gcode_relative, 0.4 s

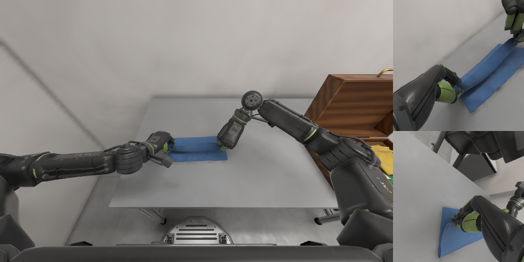R 427 -121 54, 24 19 -95, -88 46 -13, 0, tips 12 41 125, 24 45 124, 5 51 126, -10 43 56, -22 42 51. L 421 114 53, 25 -18 -95, -93 23 -28, 0, tips 17 -46 122, 23 -57 125, 6 -51 123, -10 -43 56, -22 -42 51. Base. Head 0 49. Camera 100 0 530, 66 0 -75, 0 -100 0

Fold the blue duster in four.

T1 G91 G1 X-7.7 Y-0.7 Z-11.2 A-0.4 B-1.4 C1.8 S0.0
T2 G91 G1 X-8.7 Y-0.7 Z-11.2 A0.5 B-0.4 C-0.5 S0.0
